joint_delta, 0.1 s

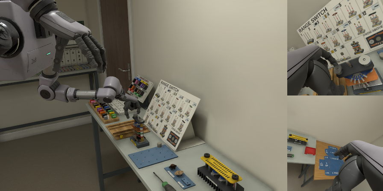R joints 33 99 135 -87 81 -135, 326 -309 599, 0 0 -100, 100 0 0, 96, tips 15 -12 123, 26 105 124, 5 106 125, -16 106 122, -40 102 103. L joints -23 15 114 -18 -69 59, 340 414 154, 1 3 -100, -68 -73 -3, 28, tips 15 -18 124, 23 -79 126, 5 -43 75, -11 -40 66, -27 -37 59. Torso joints 768. Base. Camera 550 -956 752, -10 94 -33, 100 9 -4

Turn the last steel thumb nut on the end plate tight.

R510484499495519498500 L499491503500503491485t500500500i498520496m500500500r500500500l500500500 B500500500
